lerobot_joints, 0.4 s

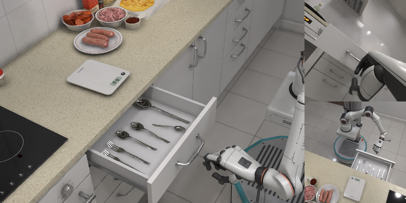R joints -98 53 98 139 -103 3, 256 538 733, 65 -6 -76, 75 -6 65, 4, tips 24 48 154, 25 85 157, 9 62 105, -14 57 94, -30 56 84. Torso joints 409. Camera -112 1458 1941, 42 -63 -66, -85 -53 -3
{"j1.pos": -97.7, "j2.pos": 52.7, "j3.pos": 97.6, "j4.pos": 139.1, "j5.pos": -103.3, "j6.pos": 3.3, "grip.pos": 3, "thumb_x.pos": 24.3, "thumb_y.pos": 48.3, "thumb_z.pos": 154.3, "index_x.pos": 25.3, "index_y.pos": 85.2, "index_z.pos": 156.7, "middle_x.pos": 9.0, "middle_y.pos": 61.6, "middle_z.pos": 105.1, "ring_x.pos": -14.5, "ring_y.pos": 57.0, "ring_z.pos": 93.9, "little_x.pos": -30.2, "little_y.pos": 55.6, "little_z.pos": 84.5, "t1.pos": 409.1}

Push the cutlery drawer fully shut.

{"j1.pos": -96.1, "j2.pos": 52.2, "j3.pos": 98.0, "j4.pos": 137.3, "j5.pos": -101.5, "j6.pos": 1.9, "grip.pos": 3, "thumb_x.pos": 23.9, "thumb_y.pos": 48.7, "thumb_z.pos": 154.5, "index_x.pos": 25.4, "index_y.pos": 85.5, "index_z.pos": 156.1, "middle_x.pos": 8.7, "middle_y.pos": 62.2, "middle_z.pos": 105.5, "ring_x.pos": -14.6, "ring_y.pos": 57.1, "ring_z.pos": 93.9, "little_x.pos": -29.1, "little_y.pos": 55.5, "little_z.pos": 84.2, "t1.pos": 409.0}
